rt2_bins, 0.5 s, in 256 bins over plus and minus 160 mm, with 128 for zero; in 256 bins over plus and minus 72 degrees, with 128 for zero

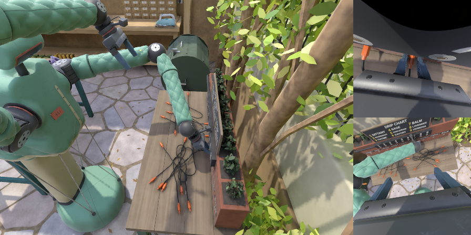R 556 33 1380, 50 0 -87, 1 -100 0, 110. L 934 -5 854, 61 0 -79, 1 -100 0, 26. Base. Camera 817 -717 1761, -7 73 -68, 100 8 -1

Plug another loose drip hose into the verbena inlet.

0 128 128 128 128 128 128 0 103 123 144 129 128 124 195 128 128 128
